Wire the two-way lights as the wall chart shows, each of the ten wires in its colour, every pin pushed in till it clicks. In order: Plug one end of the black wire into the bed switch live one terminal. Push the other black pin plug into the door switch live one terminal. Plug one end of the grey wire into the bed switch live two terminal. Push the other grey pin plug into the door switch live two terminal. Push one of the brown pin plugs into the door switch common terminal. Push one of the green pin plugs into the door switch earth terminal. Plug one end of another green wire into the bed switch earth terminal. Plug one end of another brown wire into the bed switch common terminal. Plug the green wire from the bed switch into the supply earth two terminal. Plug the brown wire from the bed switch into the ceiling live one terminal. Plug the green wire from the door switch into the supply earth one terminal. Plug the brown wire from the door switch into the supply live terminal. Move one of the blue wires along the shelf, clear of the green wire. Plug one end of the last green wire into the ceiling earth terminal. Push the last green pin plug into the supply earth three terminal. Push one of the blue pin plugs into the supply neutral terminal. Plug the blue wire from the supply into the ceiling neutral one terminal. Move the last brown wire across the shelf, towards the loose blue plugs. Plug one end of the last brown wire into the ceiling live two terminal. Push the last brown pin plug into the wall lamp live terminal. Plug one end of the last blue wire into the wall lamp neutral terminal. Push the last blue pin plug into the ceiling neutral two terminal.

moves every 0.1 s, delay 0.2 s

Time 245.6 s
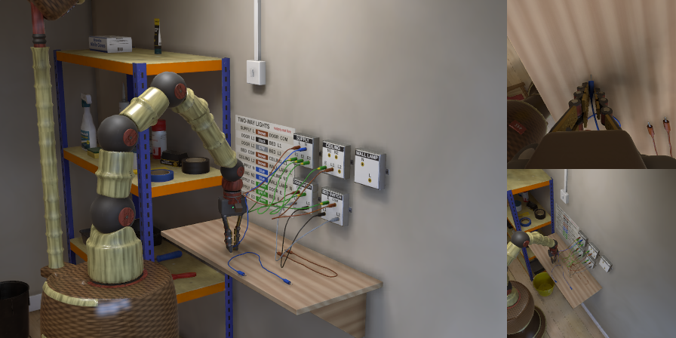C514 R481707819498600502595501532011e437561761

hold
R502494498
R500485496
R490474495
R479466495
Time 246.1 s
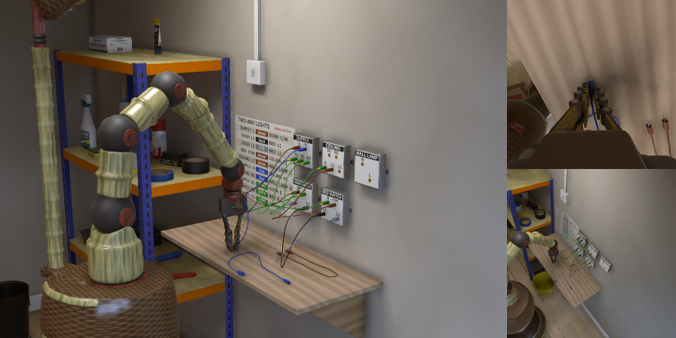C514 R482706819499600502595500532010e436561761

R480458496
R488451498
R496441499500503501500
R500434499500507501500
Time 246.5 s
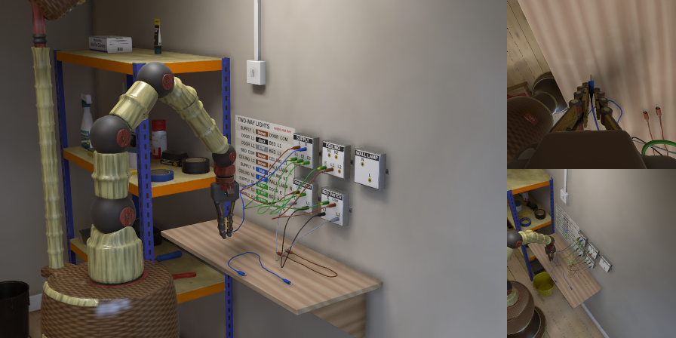C514 R475691817500600503595499532010e428553753

R501430499501512501500
R502430498502516501500
R505432497503519501500
R511434494503521501500
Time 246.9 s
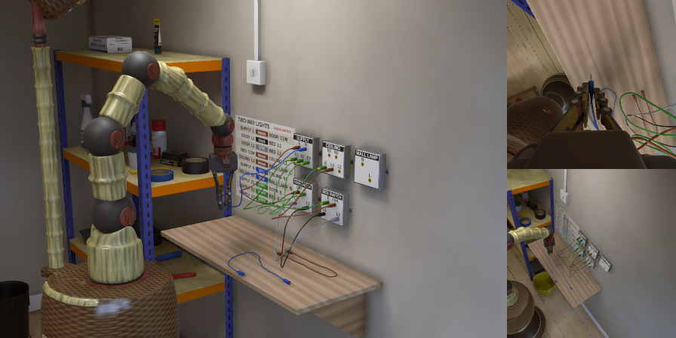C514 R474664817500600505598499520010e419545742

R521438489502521501500
R531442484502521501500
R540450480502520500500
R546456477502520499500
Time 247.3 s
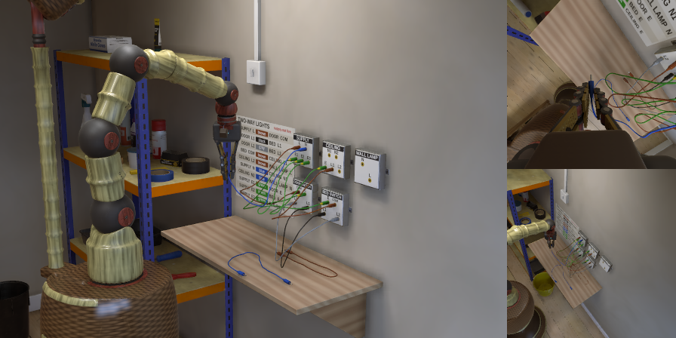C514 R480638814501600509600500490010e414540733

R549460475502520499500
R550463474502520499500
R552469472502519498500
R555474471502519498500
